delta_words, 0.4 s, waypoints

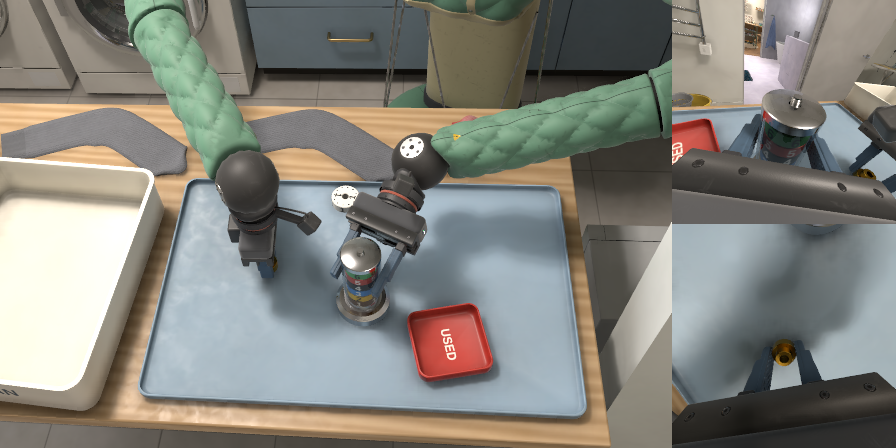R -170 1001 640, 0 100 0, -3 0 -100, 30. L -23 926 556, -49 26 -84, -86 0 50, 57. Camera 1023, -5 82 58, 100 6 0

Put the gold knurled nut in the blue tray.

R left 1 down 4 near 1 tipaway 0 close 30 L down 4 tipaway 0 close 10
